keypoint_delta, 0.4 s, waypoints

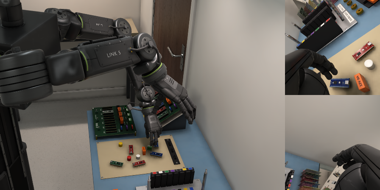R 97 518 727, 0 100 0, 97 0 -24, 81, tips 13 -10 103, 18 89 104, 3 90 105, -11 90 102, -24 88 86. L 63 953 1134, 0 100 1, -39 0 92, 39, tips 13 -13 105, 20 -65 105, 6 -65 105, -8 -34 55, -18 -33 49. Base. Camera 1020, 2 54 84, 100 -3 0

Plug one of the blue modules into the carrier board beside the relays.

R500500500499500500499500500 L530527473533501498462501500t500500500i500500500m500500500r500500500l500501501 B500500500
